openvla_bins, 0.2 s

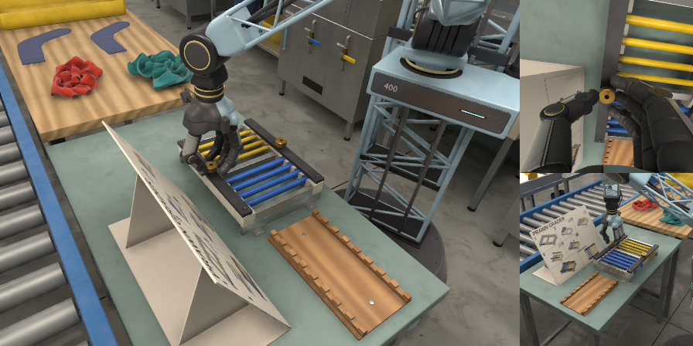R -115 -23 897, -6 77 63, 77 -37 52, 24, tips 0 -24 176, 30 15 176, 0 24 179, -30 13 176. Base. Camera 1415, 5 -77 -63

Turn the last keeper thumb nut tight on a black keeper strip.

128 128 127 128 128 128 17 128 122 129 128 129 128 128 134 129 128 129 128 128 128 128
